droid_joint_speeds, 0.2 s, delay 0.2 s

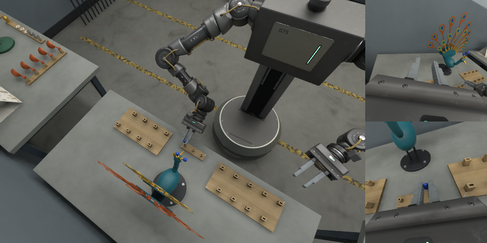R joints 54 44 -107 114 48 -69 -121, 577 -256 72, 86 -6 -50, -7 -100 1, 13. L joints 97 58 -112 130 5 -43 -89, 596 192 346, 86 -46 -20, -47 -88 0, 30. Torso joints 693. Base. Camera 877 -59 1031, -36 -24 -90, -49 87 -4

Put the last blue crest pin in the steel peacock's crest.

[0.02, 0.08, 0.23, 0.01, -0.47, 0.01, 0.30, 0.92, 0.00, 0.00, 0.00, 0.00, 0.00, 0.00, 0.00, 0.72, 0.000, 0.000, 0.000, 0.00]
